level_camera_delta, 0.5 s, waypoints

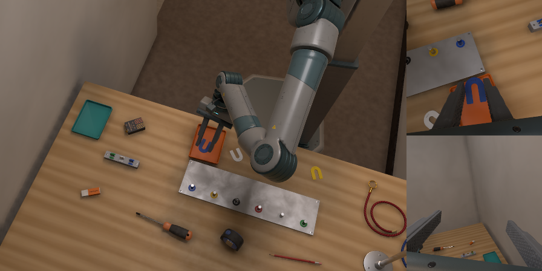R -32 971 1181, -46 7 -88, -83 31 46, 128. L 127 1442 689, -23 87 -44, -89 0 46, 37. Camera 1517, 7 89 45, 100 -8 0

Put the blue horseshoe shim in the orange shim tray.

R500500500500500500500 L508521525501505499464
